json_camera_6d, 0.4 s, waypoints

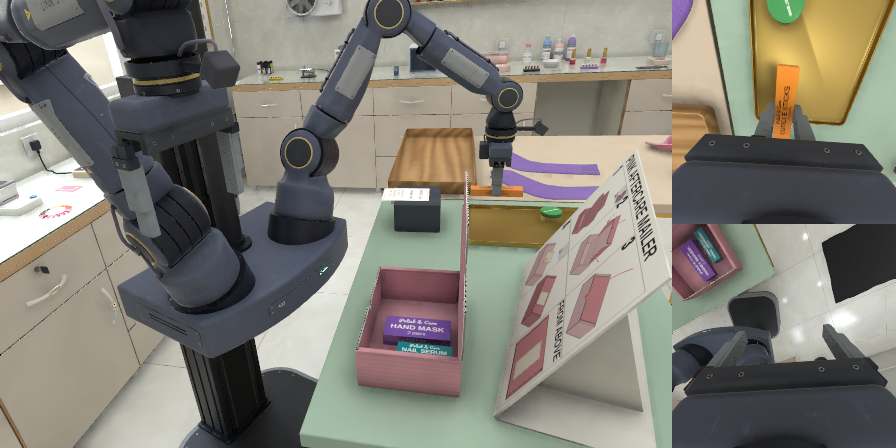R -155 -24 516, 7 89 45, -56 41 -72, 110. L 389 -88 1138, 8 89 44, -25 45 -86, 25. Base. Camera 545, -7 -89 -45
{"right": {"position": [-0.155, -0.024, 0.516], "rotation": [0.827, 0.198, -0.527, -0.558, 0.409, -0.722], "gripper": 0.110}, "left": {"position": [0.389, -0.088, 1.138], "rotation": [0.966, 0.042, -0.254, -0.245, 0.449, -0.859], "gripper": 0.025}, "base": [0.000, 0.000, 0.000]}

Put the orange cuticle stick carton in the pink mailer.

{"right": {"position": [-0.155, -0.024, 0.515], "rotation": [0.827, 0.197, -0.527, -0.558, 0.410, -0.722], "gripper": 0.110}, "left": {"position": [0.275, -0.055, 1.039], "rotation": [0.968, 0.044, -0.248, -0.241, 0.450, -0.860], "gripper": 0.017}, "base": [0.000, 0.000, 0.000]}
